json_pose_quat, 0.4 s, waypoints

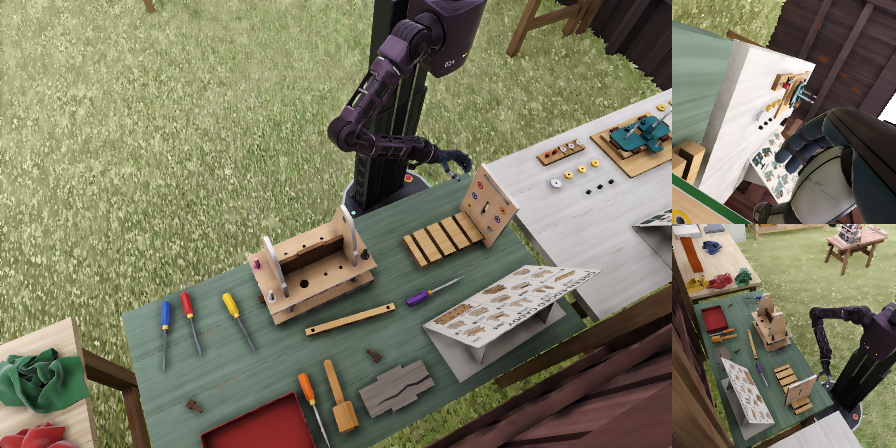R 339 -86 140, 92 14 -37, -18 98 -7, 36, tips 13 15 104, 18 64 105, 4 63 105, -10 64 102, -23 66 92. Base. Camera 774 -948 1300, -39 30 -87, 59 81 1
{"arm": {"position": [0.339, -0.086, 0.140], "rotation": [0.561, -0.095, 0.822, 0.024], "gripper": 0.036, "thumb": [0.013, 0.015, 0.104], "index": [0.018, 0.064, 0.105], "middle": [0.004, 0.063, 0.105], "ring": [-0.010, 0.064, 0.102], "little": [-0.023, 0.066, 0.092]}, "base": [0.000, 0.000, 0.000]}

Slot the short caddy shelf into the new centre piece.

{"arm": {"position": [0.362, -0.090, 0.112], "rotation": [0.694, -0.013, 0.706, -0.143], "ring": [-0.010, 0.065, 0.102]}}
